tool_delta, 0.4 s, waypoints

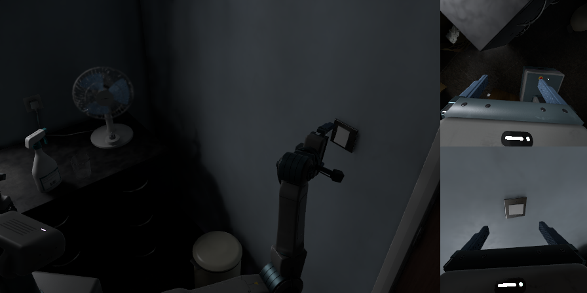R 299 643 879, 56 25 79, -14 97 -20, 110. L -775 1050 956, 0 100 0, 99 0 -13, 110. Camera 1369, 0 59 80, 100 -1 0

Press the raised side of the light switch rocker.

done
